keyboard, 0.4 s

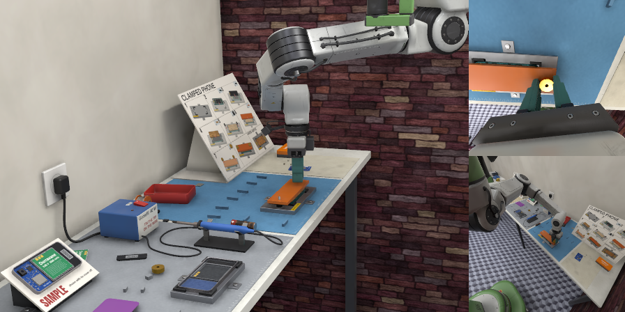R 154 579 1827, 0 100 0, 15 0 99, 27. Base. Camera 1448, -1 27 96, 100 4 0

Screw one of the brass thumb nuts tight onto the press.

> z12
